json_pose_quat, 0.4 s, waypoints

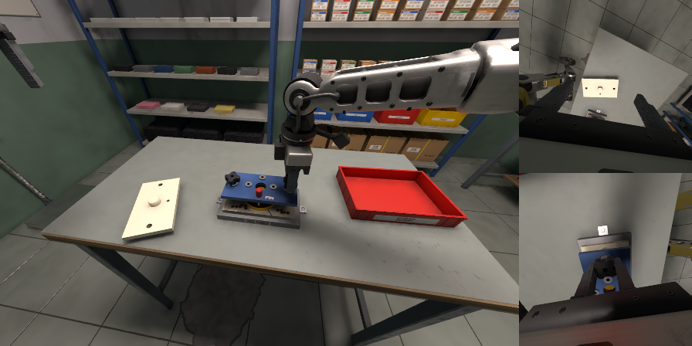R 444 -68 103, 0 0 -100, -100 2 0, 31. L 421 440 322, 0 0 -100, 100 6 0, 110. Base. Head 1 40. Camera 125 2 401, 76 2 -64, 2 -100 0
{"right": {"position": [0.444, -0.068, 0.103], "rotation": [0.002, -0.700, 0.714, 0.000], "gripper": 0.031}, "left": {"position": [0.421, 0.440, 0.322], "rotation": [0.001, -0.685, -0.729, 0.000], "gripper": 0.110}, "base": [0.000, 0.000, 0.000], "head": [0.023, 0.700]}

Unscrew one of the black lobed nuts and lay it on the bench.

{"right": {"position": [0.444, -0.068, 0.105], "rotation": [0.001, -0.938, 0.346, 0.001], "gripper": 0.022}, "left": {"position": [0.421, 0.439, 0.323]}, "head": [0.028, 0.698]}
